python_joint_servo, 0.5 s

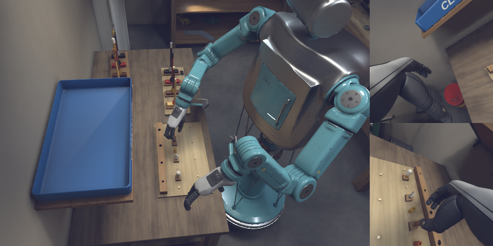R joints 29 32 -44 109 27 -69 24, 461 -132 112, -1 0 -100, 90 43 -1, 35, tips 15 22 124, 24 72 125, 6 72 125. L joints 43 17 -10 108 18 -106 15, 537 247 292, 0 0 -100, -100 0 0, 96, tips 15 12 123, 21 -106 124, 4 -106 125. Torso joints 396. Base. Camera 782 552 1104, -30 -56 -77, -90 43 4
right.servo_j([0.511, 0.558, -0.762, 1.899, 0.478, -1.212, 0.412])
right.gripper.move(0.035)
right.move_thumb(0.015, 0.022, 0.124)
right.move_index(0.024, 0.072, 0.125)
right.move_middle(0.006, 0.072, 0.125)
left.servo_j([0.743, 0.297, -0.177, 1.876, 0.308, -1.844, 0.259])
left.gripper.move(0.096)
left.move_thumb(0.015, 0.012, 0.123)
left.move_index(0.021, -0.106, 0.124)
left.move_middle(0.004, -0.106, 0.125)
torso.move(0.396)
base.move(0.000, 0.000, 0.000)

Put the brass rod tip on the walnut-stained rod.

right.servo_j([0.492, 0.444, -0.814, 1.719, 0.362, -1.093, 0.419])
left.servo_j([0.742, 0.297, -0.176, 1.876, 0.309, -1.843, 0.258])
